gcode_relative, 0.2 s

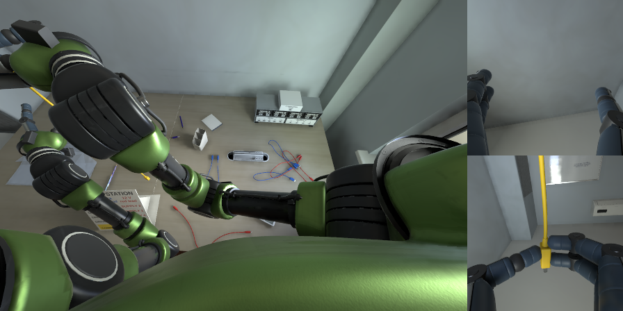R 402 286 1618, 38 91 13, -92 39 0, 5, tips 0 -11 128, 12 11 130, -12 11 130. L 541 434 1391, 99 -10 13, 9 99 11, 126, tips 0 75 146, 12 -74 147, -12 -74 147. Base. Head -12 62. Camera 96 -11 1735, 46 -10 -88, -21 -98 0

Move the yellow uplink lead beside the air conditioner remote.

T1 G91 G1 X2.6 Y-1.0 Z-0.5 A0.0 B0.0 C0.0 S0.0
T2 G91 G1 X2.3 Y-1.0 Z-0.6
M100 (base) -9.0 3.3 -0.2
